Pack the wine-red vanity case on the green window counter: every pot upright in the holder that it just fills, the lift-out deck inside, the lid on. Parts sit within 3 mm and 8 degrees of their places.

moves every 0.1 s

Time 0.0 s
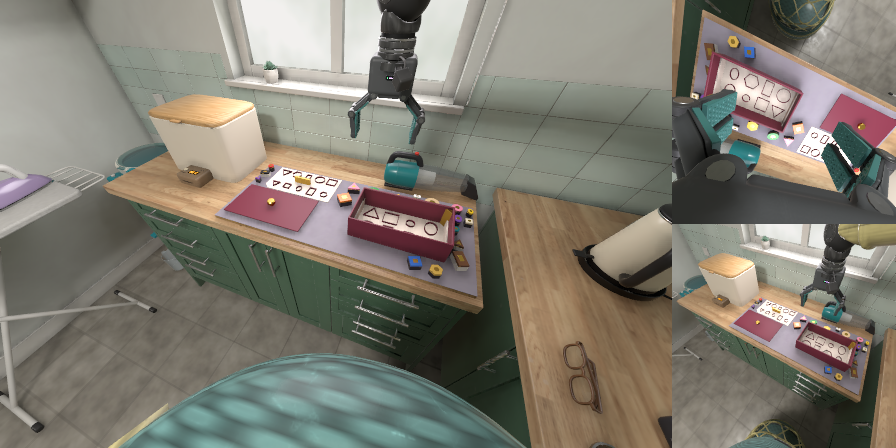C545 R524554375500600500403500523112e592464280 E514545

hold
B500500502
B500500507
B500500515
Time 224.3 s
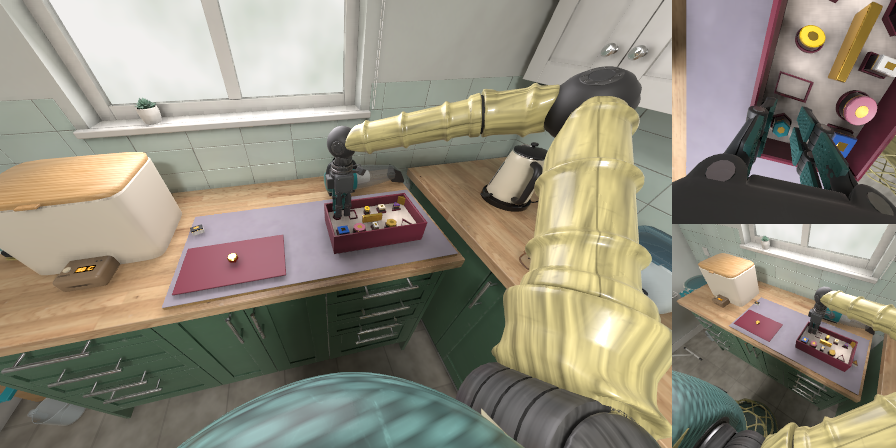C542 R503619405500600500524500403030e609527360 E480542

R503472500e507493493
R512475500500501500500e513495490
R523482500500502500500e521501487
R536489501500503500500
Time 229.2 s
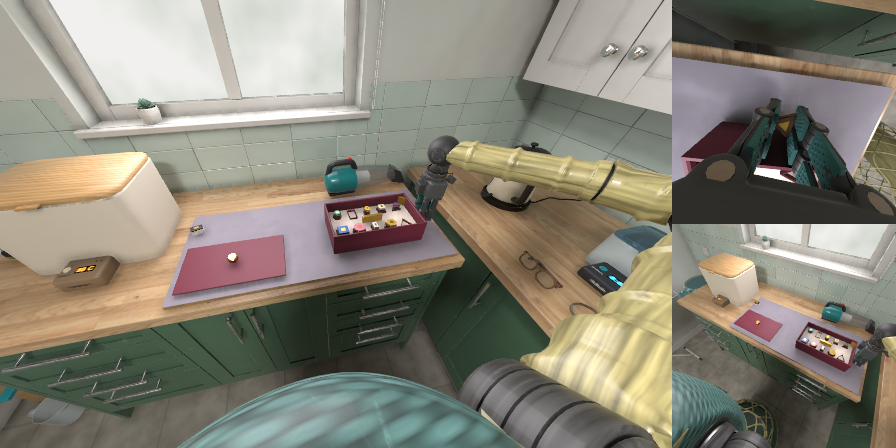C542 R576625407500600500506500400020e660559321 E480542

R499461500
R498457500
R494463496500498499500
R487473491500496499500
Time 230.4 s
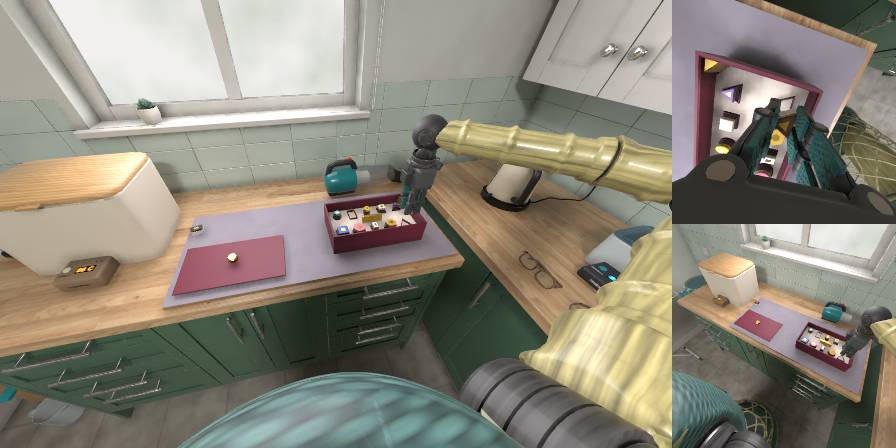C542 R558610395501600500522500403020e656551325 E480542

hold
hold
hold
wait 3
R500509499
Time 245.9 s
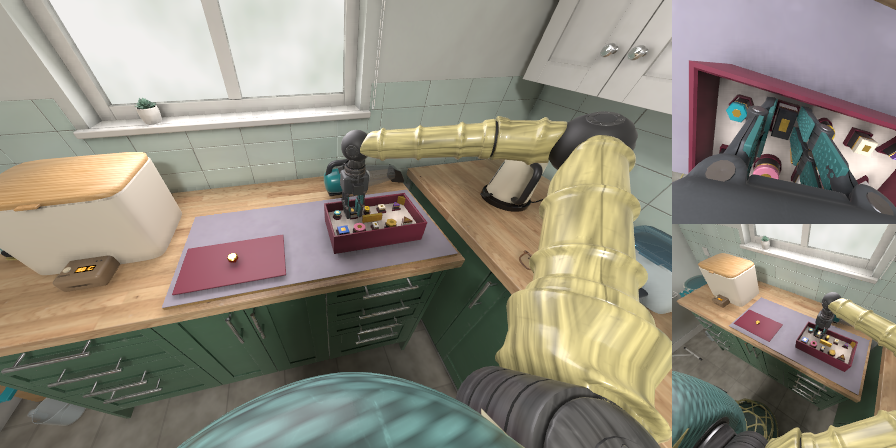C542 R513623407500600500597500523029e621544358 E480542

hold
hold
R499493500
R499485500
R499476499
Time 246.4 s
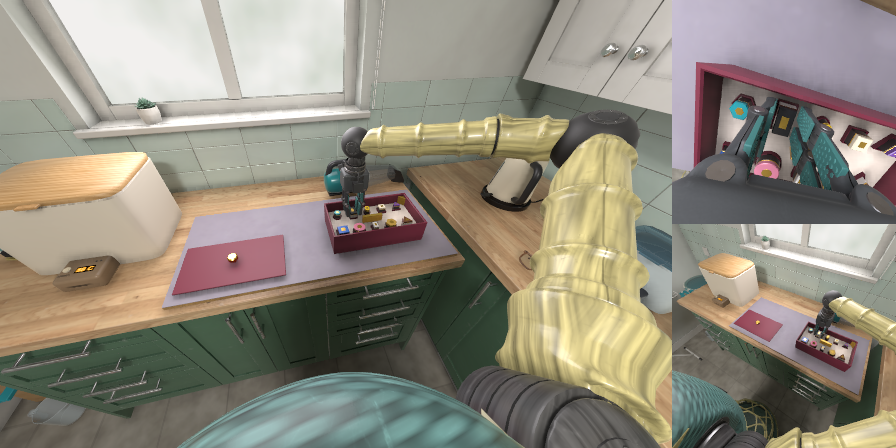C542 R513620408500600500597500523029e621543358 E480542

R497472498
R488474494e495491501
R478481490500500500515
R467490484
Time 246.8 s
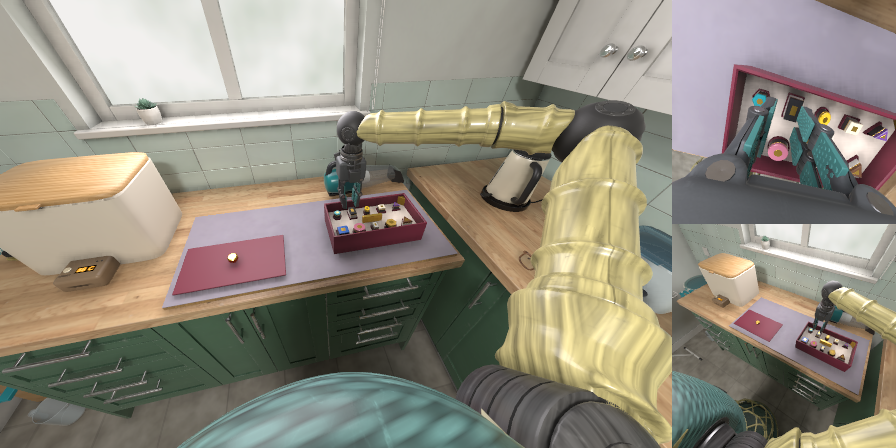C542 R508610405500600501597500523031e618539358 E480542

R459495479
R453497477e466490516
R451498477e464491516
R452500476e462490515
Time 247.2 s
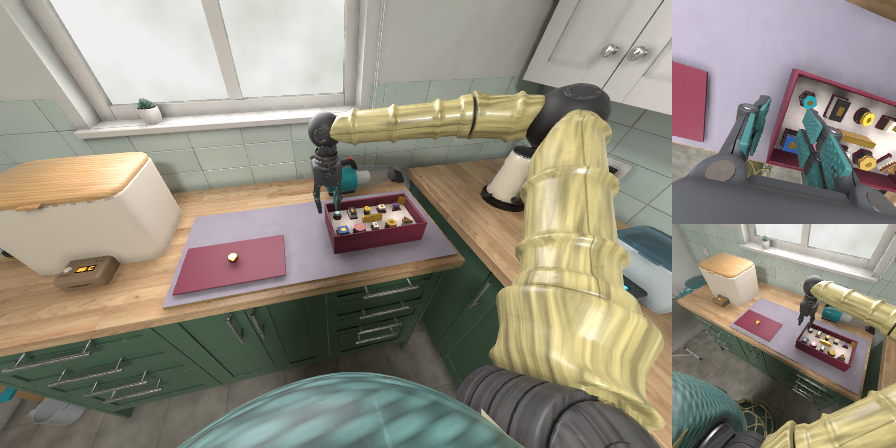C542 R489608396501600501597499523044e604533365 E480542

R452500476e460490514
R452500476e459491513
R452500477e458491511
R452500477e456491510
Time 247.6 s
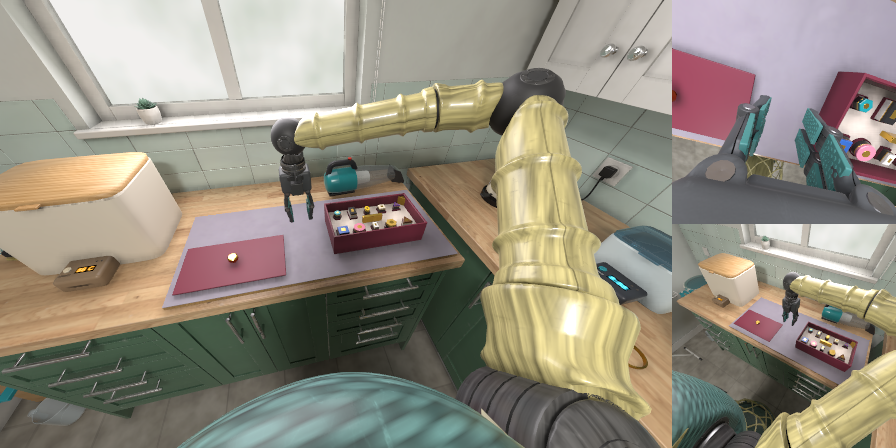C542 R468609385501600501597499523044e585529370 E480542

R453500477e456493509
R452500476e454493507
R452501476e453495506
R453503476e453497505
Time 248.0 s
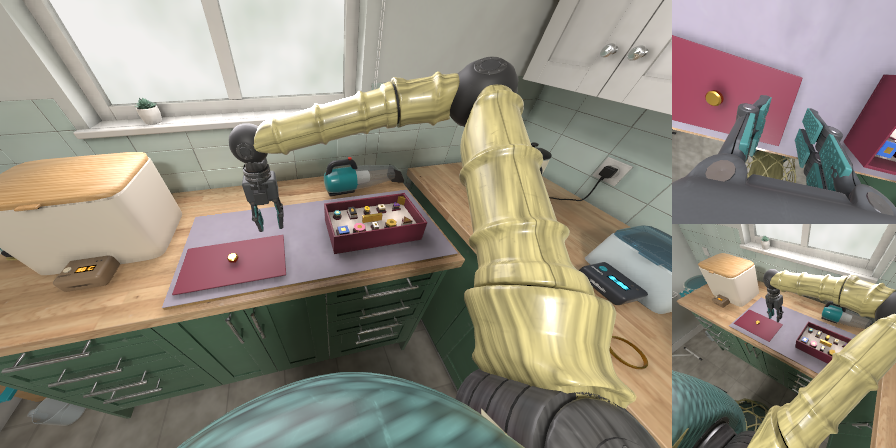C542 R447609375501600500597499523044e565526373 E480542

R453506477e453498503
R454510477e452501502
R456513479e454504501
R465517483e462507501
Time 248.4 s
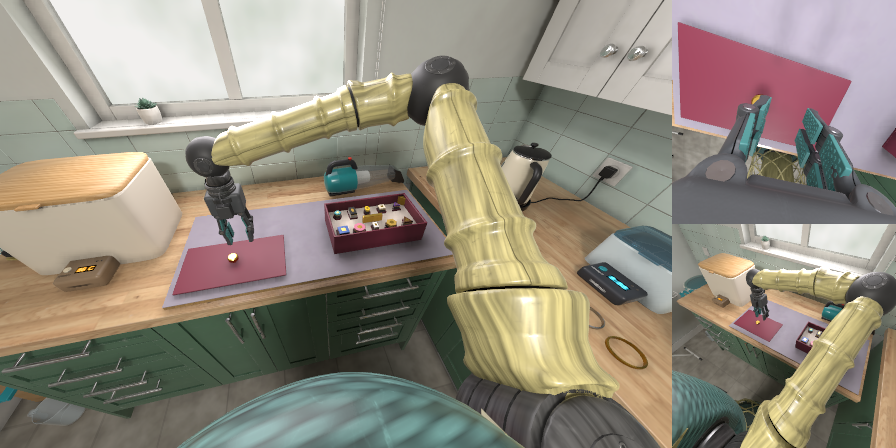C542 R427613365501600500597499523044e544526374 E480542

R475520488e472509502
R486518493e484508502
R494514496e491507502
R498510499
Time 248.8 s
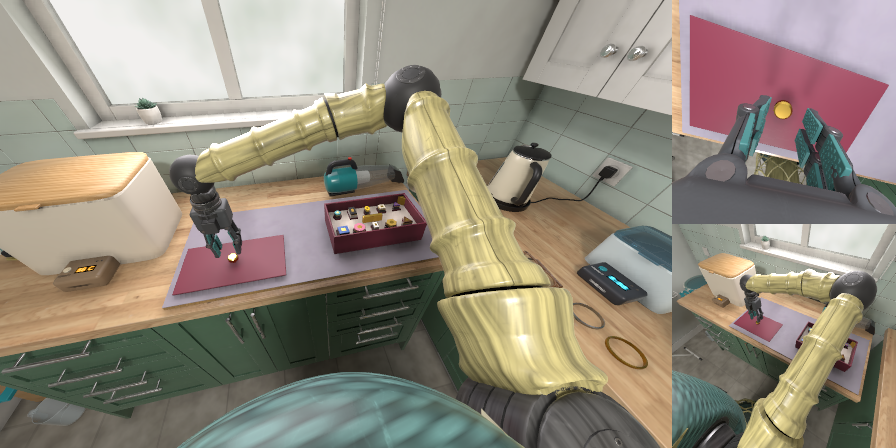C542 R420620361501600500597499523044e535529375 E480542

R499506500
R499503499
R500501499
hold
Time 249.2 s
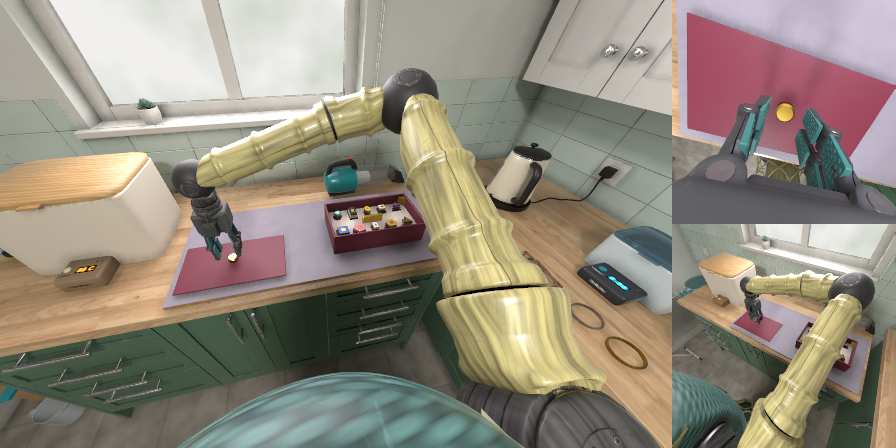C542 R420623361500600500597500523044e534530375 E480542

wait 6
R500500500
hold
hold
R500506500
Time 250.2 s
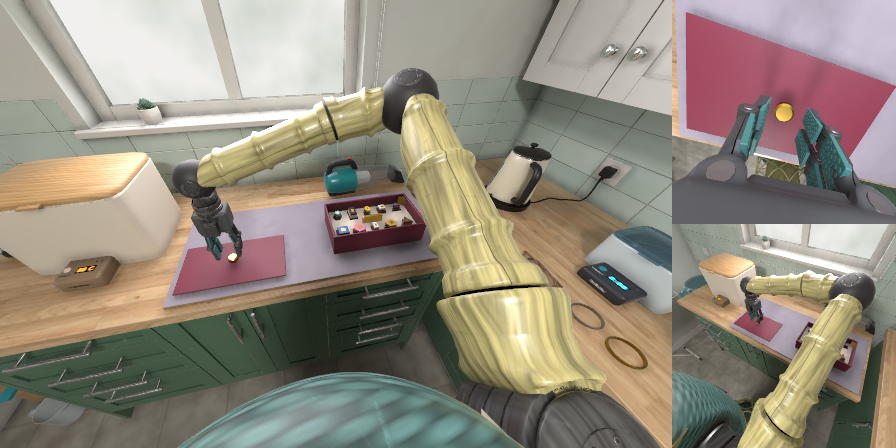C542 R420623361500600500597500523044e534530375 E480542

R501513499
R500517499
R500517500e498510503
R500513500e499509503
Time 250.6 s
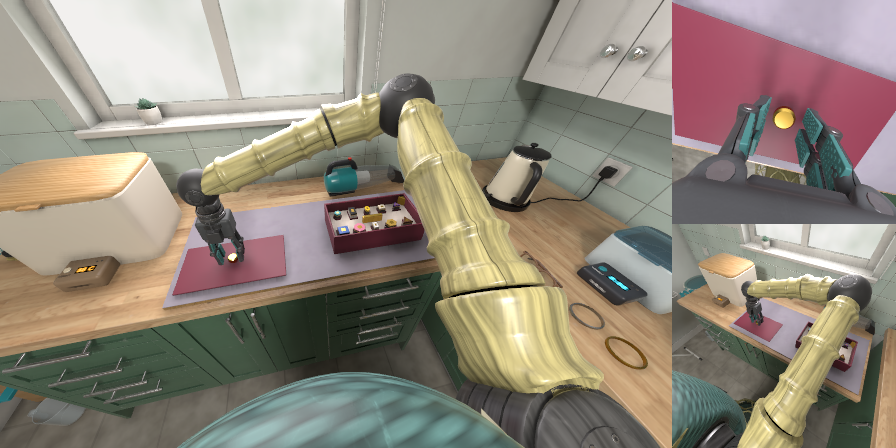C542 R420629361500600500597500523044e533533376 E480542

R500509500e499506502
R500506499
R500505499
hold
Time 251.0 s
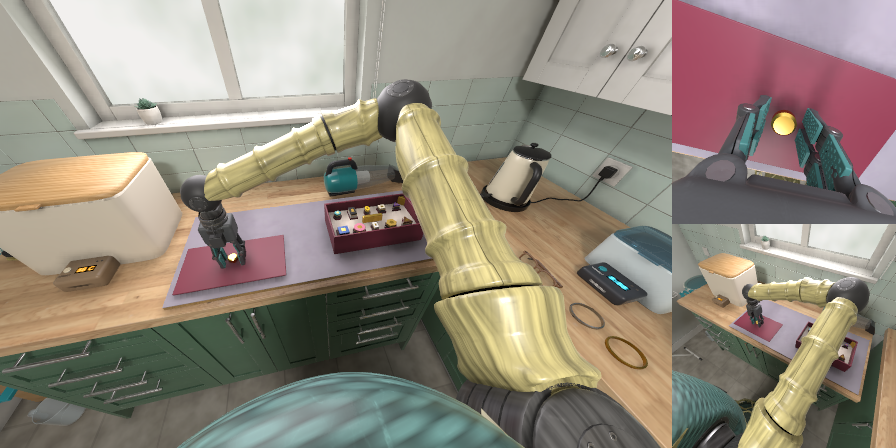C542 R420633361500600500597500523044e533535377 E480542

hold
R500500500500500500474
hold
hold
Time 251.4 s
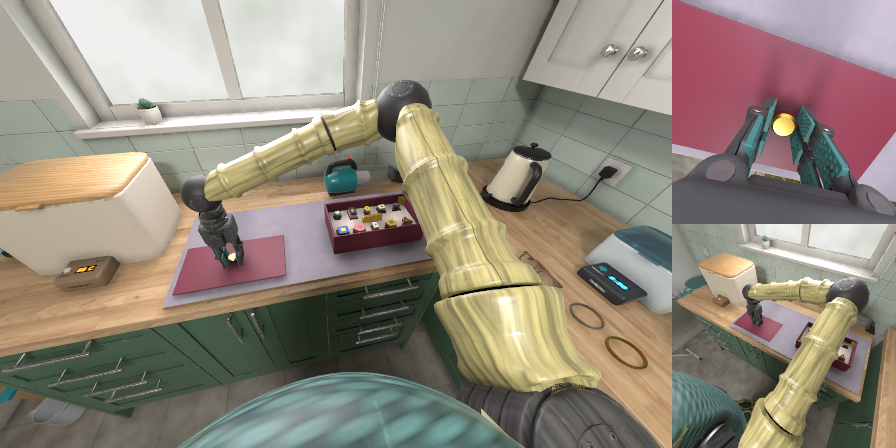C542 R420633361500600500597500523030e533535377 E480542

hold
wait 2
R500492500
R500483500
R500470499e506486496
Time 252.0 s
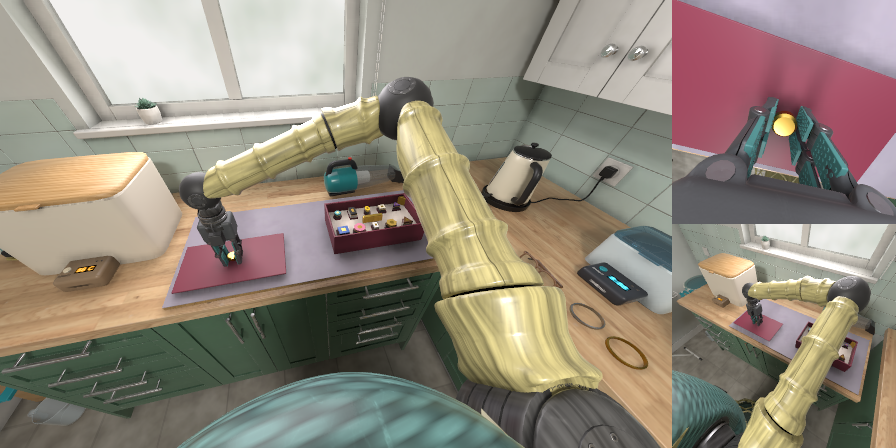C542 R420630361500600500597500523027e533533376 E480542

R500461499e507484495
R499459500e507482494
R501463501e507484494
R511474504
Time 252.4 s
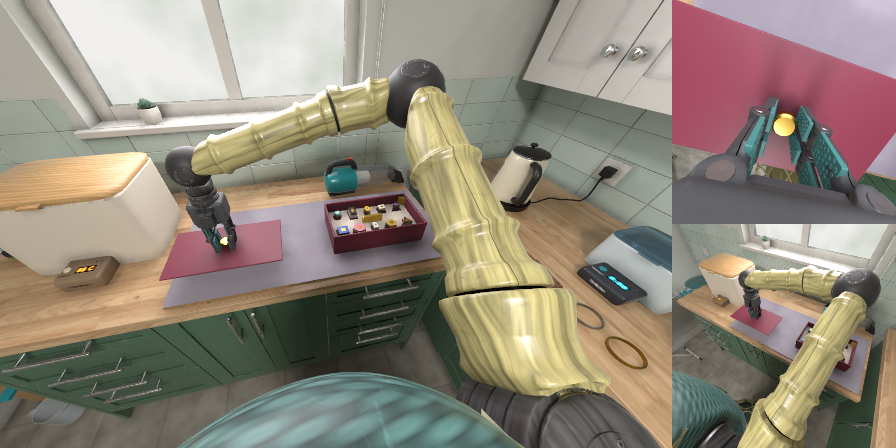C542 R420613361500600500597500523027e537526374 E480542

R524485508
R537492513e539497501
R547495516e548501501
R551496517e553502499
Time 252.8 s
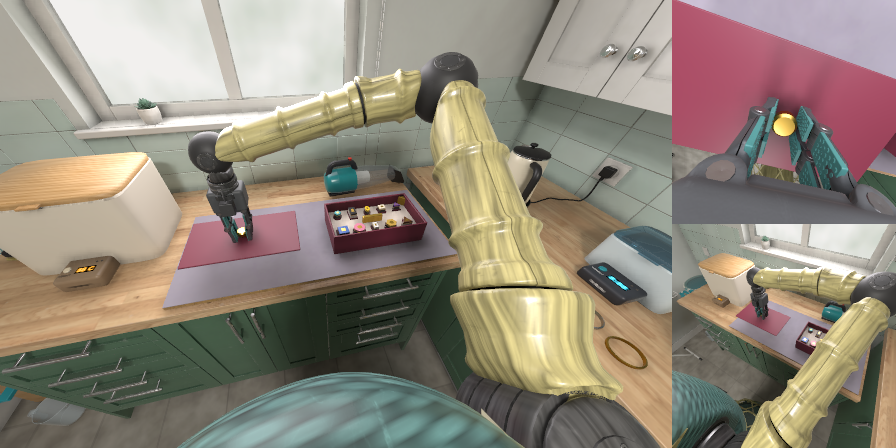C542 R435609366500600500597500523027e553524374 E480542

R552497518e553502496
R553498518500501499500e553504494
R553498518e553507493
R553499518e552507491
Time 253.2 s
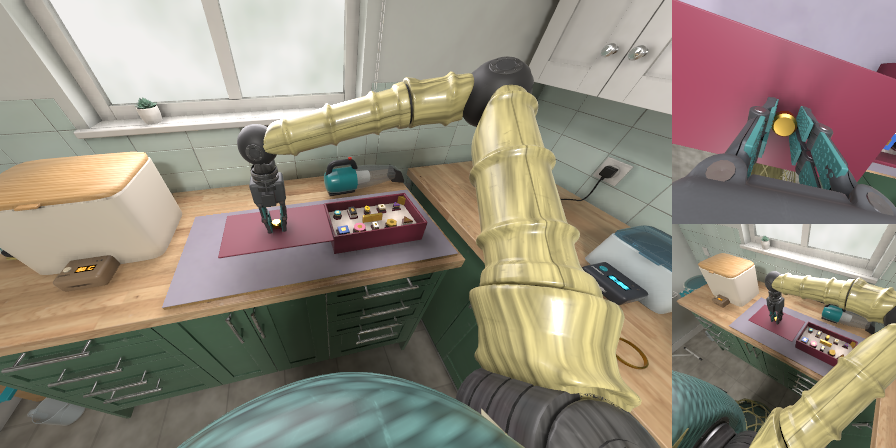C542 R458608374500600500597500522027e576526372 E480542

R553499518e552509489
R552499517
R552499518
R553499518e549512483
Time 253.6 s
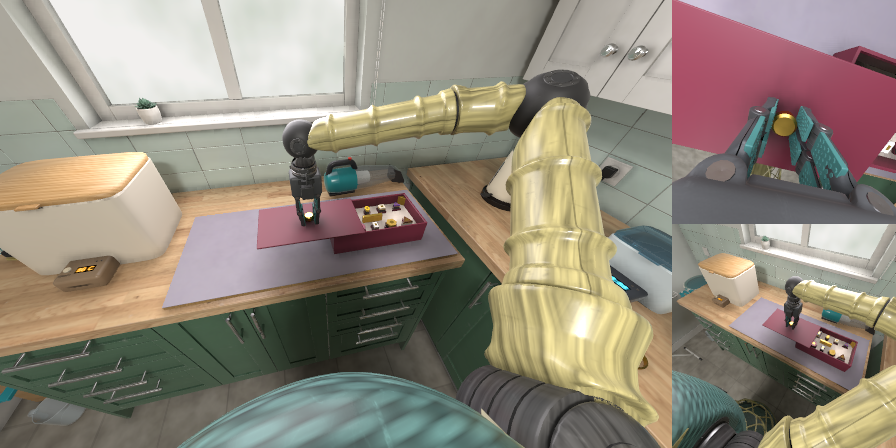C542 R481608382500600500597500522027e599530366 E480542

R553498518e548516482
R552499518
R552499518
R552499518e541515477
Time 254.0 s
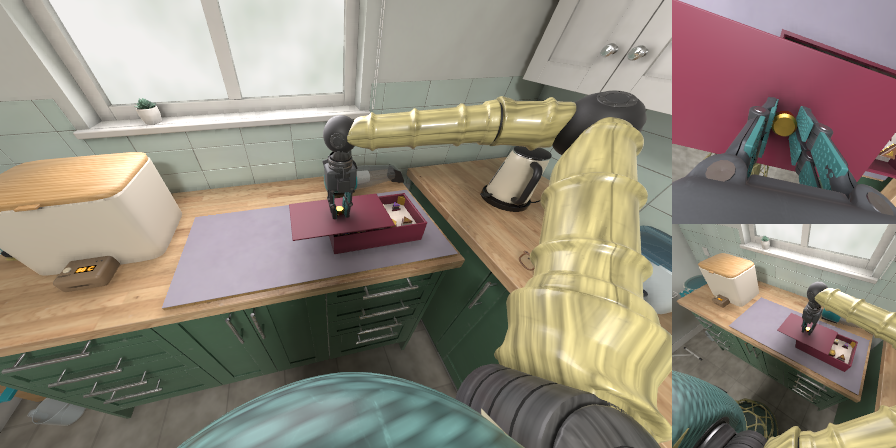C542 R504608391500600500597500522027e619536357 E480542

R551498518e538518478
R546499516
R538499513
R527500510
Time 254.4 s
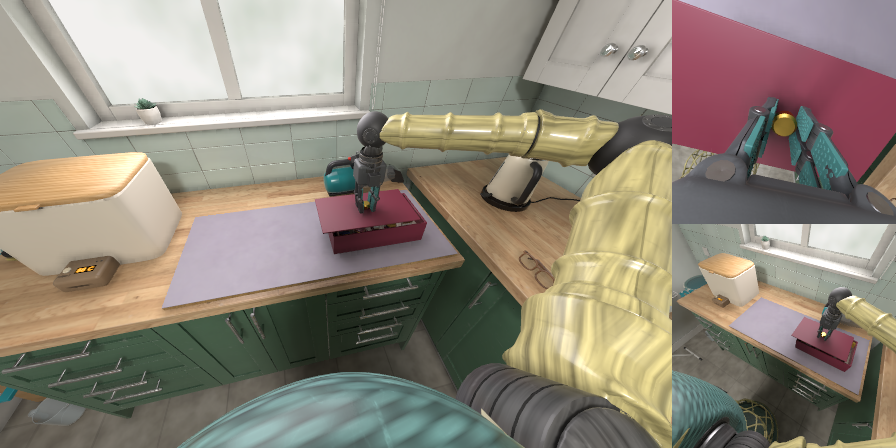C542 R522608397500600500597500522027e633543348 E480542

R517500507
R510501504
R506502502
hold
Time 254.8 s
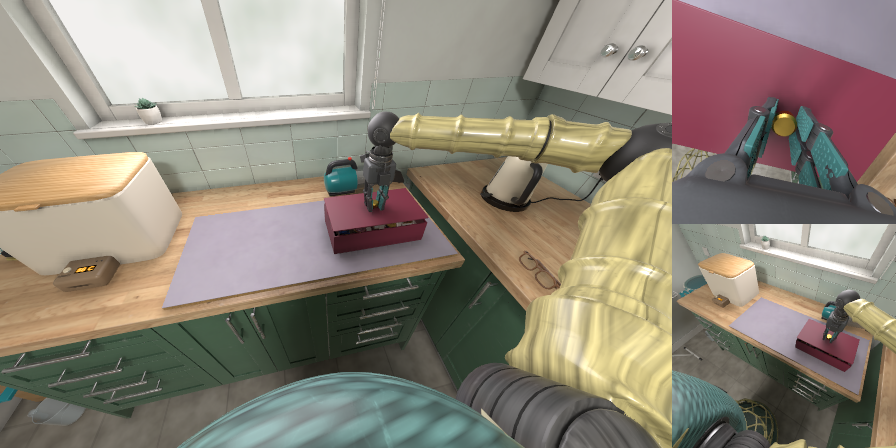C542 R530610400500600500598500522027e637545345 E480542

R500499500
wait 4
R499498499
hold
R499498499
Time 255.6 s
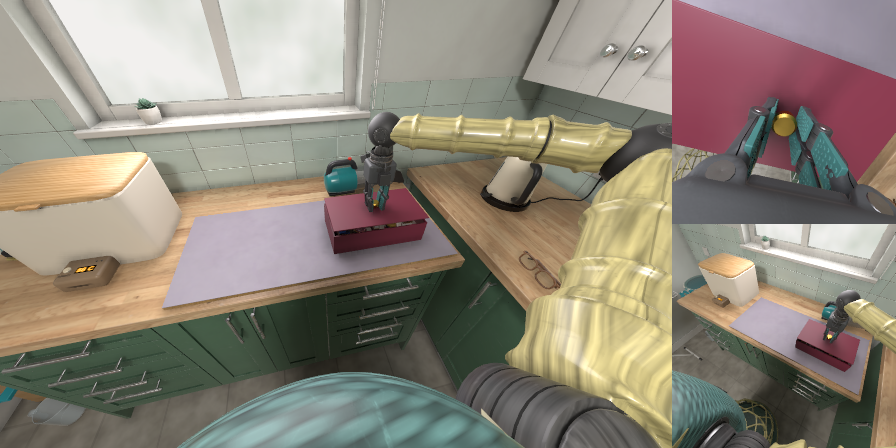C542 R530610400500600500597500522027e637545345 E480542

hold
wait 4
R499501498
R498504498
R498505499
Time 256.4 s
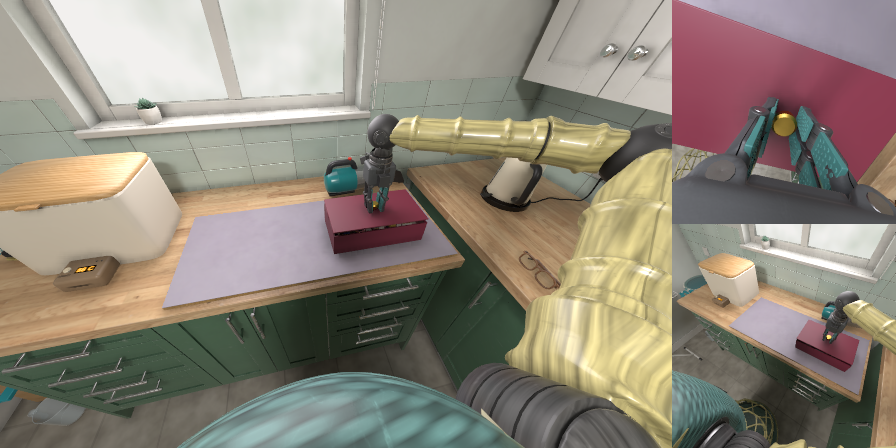C542 R529611400501600500597499522027e637545345 E480542

R499504499
R500504499
R500504499
R499504500
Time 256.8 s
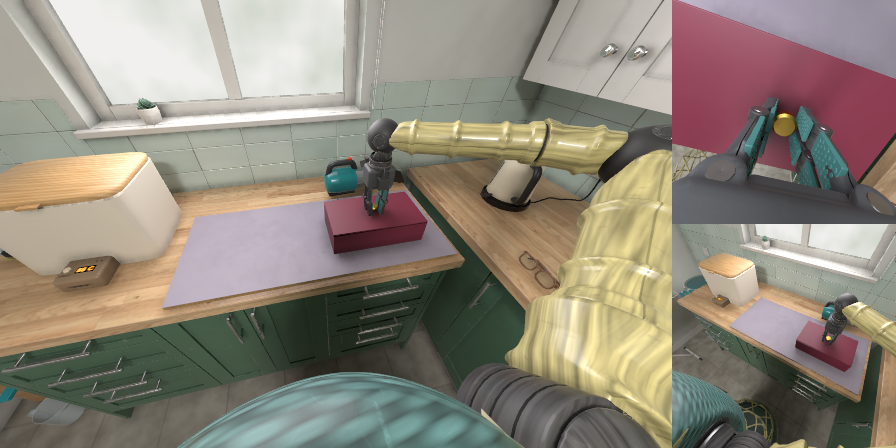C542 R529613400500600500597500522027e637546346 E480542

R499504500
hold
hold
R499499499
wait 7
R499499499500500500515
hold
hold
hold
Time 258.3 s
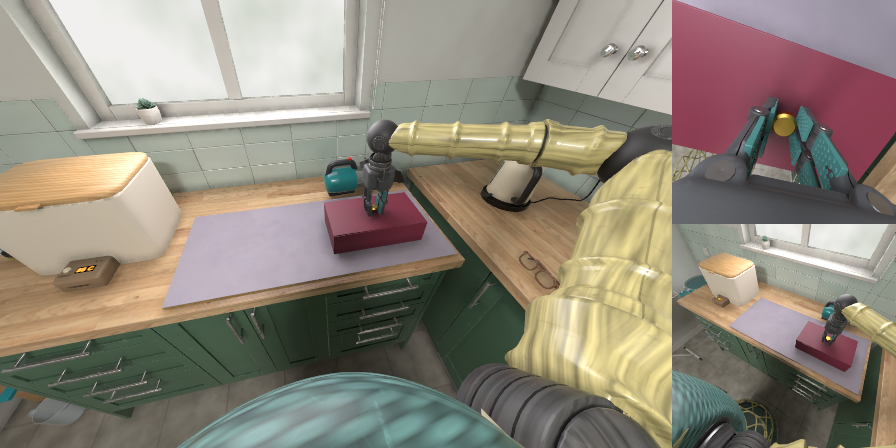C542 R529614400500600500597500522027e637546346 E480542

hold
hold
hold
hold
R500499500
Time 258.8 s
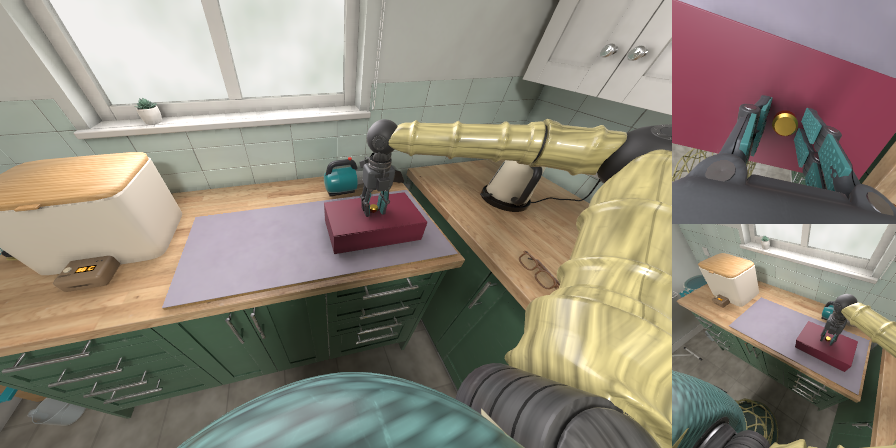C542 R529614400500600500597500522042e637546346 E480542

R500494500
R500487499500500500540
R499476499500500500540
R499466499500500500540
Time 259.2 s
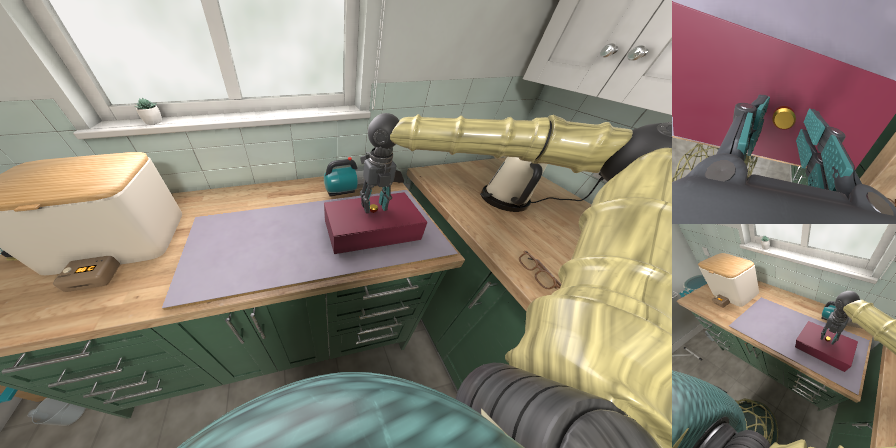C542 R530608400500600500598500522058e637544345 E480542

R499457496500500500532
R500454492e501490495
R501458490
R501466491
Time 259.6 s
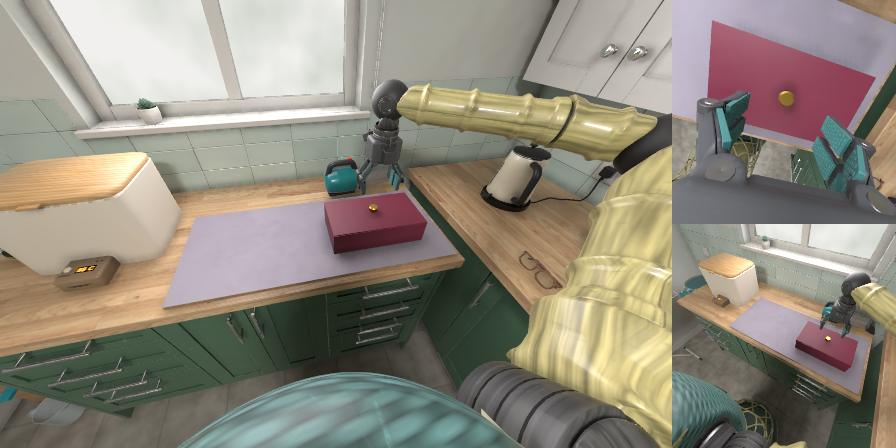C542 R530590397500600501598500522090e638539343 E480542

R500475493
R500484495
R500492498
hold
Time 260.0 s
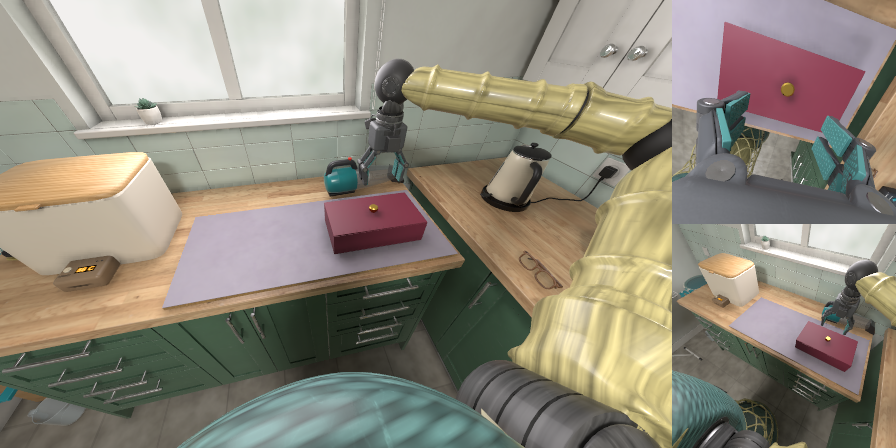C542 R530582395500600501598500522090e638536341 E480542

R499500500
hold
hold
hold
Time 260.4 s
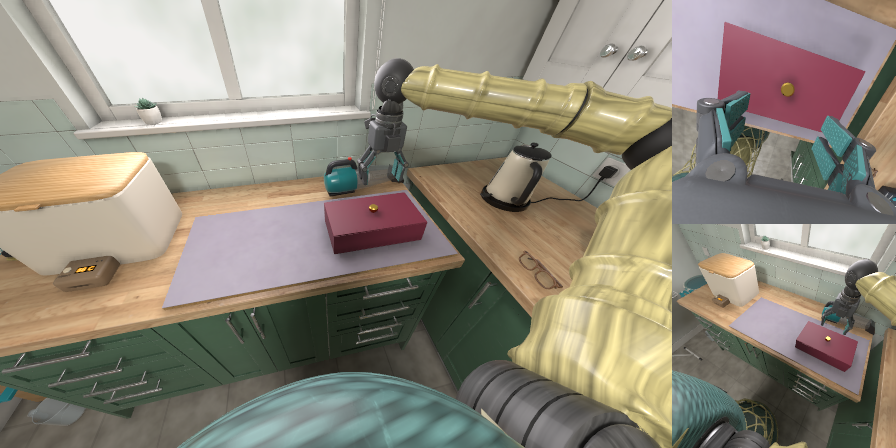C542 R530582395500600500598500522090e638536341 E480542

hold
hold
hold
hold
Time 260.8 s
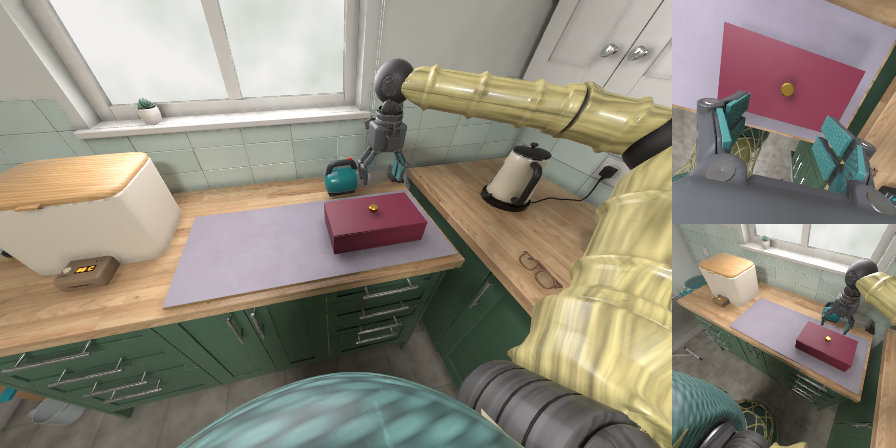C542 R530582395500600500598500522090e638536341 E480542

hold
hold
hold
hold
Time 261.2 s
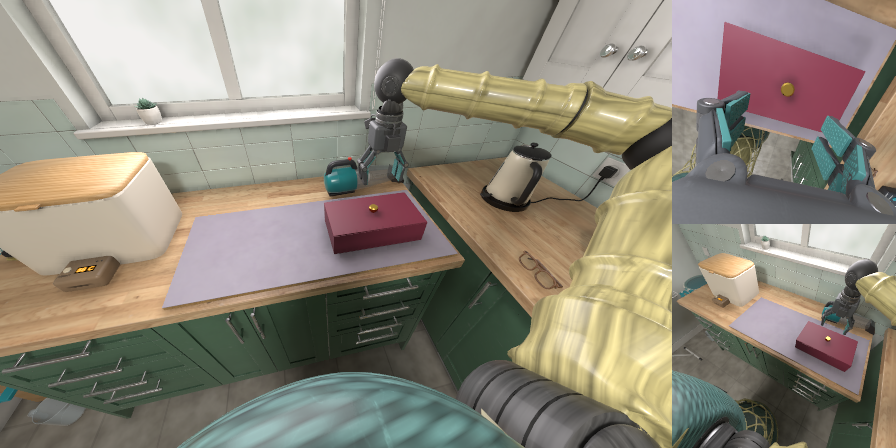C542 R530582395500600500598500522090e638536341 E480542

done
